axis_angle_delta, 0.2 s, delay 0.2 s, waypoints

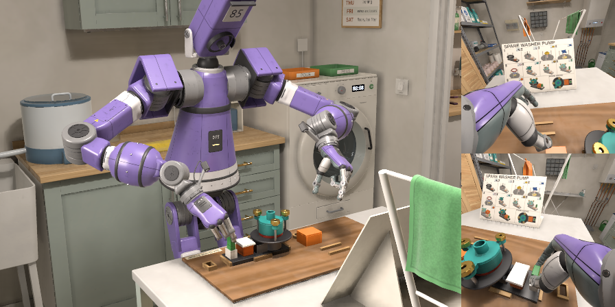R 434 -181 84, 0 49 -87, 100 -6 -3, 7, tips 16 31 124, 16 61 125, 7 44 64, -10 43 57. L 485 109 165, 11 -46 -88, -97 -23 0, 45, tips 15 -6 125, 15 -88 126, 6 -44 74, -10 -40 66. Base. Camera 1665 -889 665, -84 49 -24, 51 86 -3

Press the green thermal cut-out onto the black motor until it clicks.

right position: 0.0 0.0 -1.0; rotation: -0.27 -0.48 0.83 0.9; gripper: 0.0; thumb: 0.5 4.1 -2.2; index: 0.8 -4.1 -2.5; middle: 0.0 0.0 -0.1; ring: -0.1 0.0 0.0
left position: 0.0 0.1 0.0; gripper: 4.6; thumb: 0.0 0.0 0.0; index: 0.0 0.0 0.0; middle: 0.0 0.0 0.0; ring: 0.0 0.0 0.0
base: 0.0 0.0 0.0
